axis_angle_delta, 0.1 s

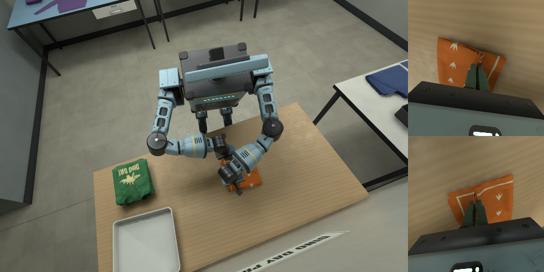R 410 29 67, 3 32 -95, -7 95 31, 5. L 561 39 63, -2 31 -95, 6 -95 -31, 3. Base. Camera 834 -109 1131, -49 0 -87, 13 99 -7

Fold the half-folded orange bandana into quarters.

right position: 0.1 -0.9 -1.0; rotation: 0.97 0.25 0.00 1.0; gripper: 0.4
left position: 0.0 -0.9 -1.0; rotation: 0.98 -0.21 0.00 1.1; gripper: 0.5
base: 0.0 0.0 0.0
